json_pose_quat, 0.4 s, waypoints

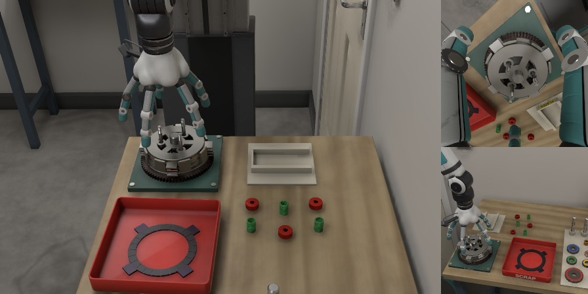R 478 -21 977, 0 0 -100, -1 100 0, 158, tips 0 -90 147, 86 -28 146, 53 73 147, -53 73 147, -86 -28 147. Base. Camera 1372 173 1562, -80 -8 -59, -7 100 -5
{"arm": {"position": [0.478, -0.021, 0.977], "rotation": [0.001, 0.003, -1.000, -0.001], "gripper": 0.158, "thumb": [0.000, -0.090, 0.147], "index": [0.086, -0.028, 0.146], "middle": [0.053, 0.073, 0.147], "ring": [-0.053, 0.073, 0.147], "little": [-0.086, -0.028, 0.147]}, "base": [0.000, 0.000, 0.000]}

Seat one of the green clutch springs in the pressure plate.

{"arm": {"position": [0.502, 0.000, 0.977], "rotation": [0.001, 0.010, -1.000, 0.000], "gripper": 0.143, "thumb": [0.000, -0.078, 0.147], "index": [0.074, -0.024, 0.147], "middle": [0.045, 0.063, 0.147], "ring": [-0.046, 0.063, 0.147], "little": [-0.074, -0.024, 0.147]}}
